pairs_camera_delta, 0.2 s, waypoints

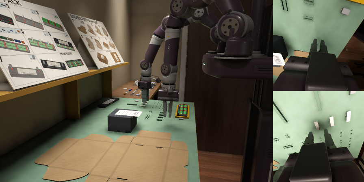R 56 55 1350, -1 98 21, 35 -20 92, 39. L 152 114 1038, 0 98 20, 97 5 -23, 13. Base. Camera 384, 1 -98 -21

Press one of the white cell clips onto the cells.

R: position x=-17 y=+8 z=+3 rotation rx=-0.3 ry=-6.4 rz=-1.0 | L: position x=+0 y=+0 z=+0 rotation rx=-0.3 ry=-0.2 rz=+0.0 | base forward=+0 left=+0 turn_left=+0.0
